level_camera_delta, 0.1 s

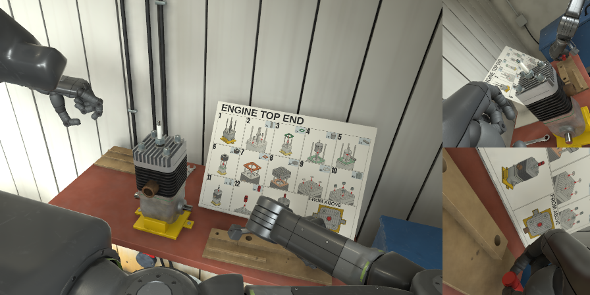R 241 593 509, 53 82 -22, 37 0 93, 7, tips 15 30 124, 16 60 125, 6 45 63, -10 42 57, -22 41 51. L -295 371 694, 37 93 0, -93 37 -2, 17, tips 17 -24 106, 17 -69 108, 6 -44 74, -10 -40 66, -21 -39 59. Base. Camera 633, 3 52 85, 100 -5 0

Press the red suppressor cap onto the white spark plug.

R499490501500500500493t502517495i502484494m500500500r500501500l500500500 L500500500t500500500i500500499m500500500l500500499 B500500500
